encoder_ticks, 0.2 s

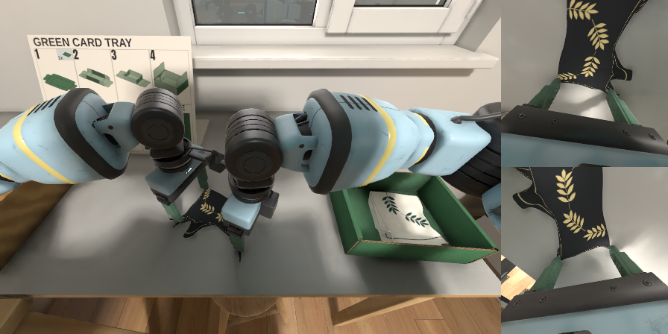R joints 128 15 -90 109 91 -89 28, 427 1 793, 0 2 -100, 91 -42 0, 88. L joints 120 35 -81 110 88 -97 -42, 488 135 793, 0 -1 -100, -90 43 0, 86. Torso joints 252. Base. Head 0 46. Camera 237 0 1154, 70 0 -71, 0 -100 0
3501,2222,1030,3287,3088,1032,2370,88,3417,2451,1129,3296,3046,946,1575,86,252,0,0,2048,2047,2569

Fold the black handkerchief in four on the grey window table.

3488,2233,1015,3294,3075,1038,2350,92,3404,2456,1117,3285,3035,949,1573,92,251,0,0,2048,2047,2568
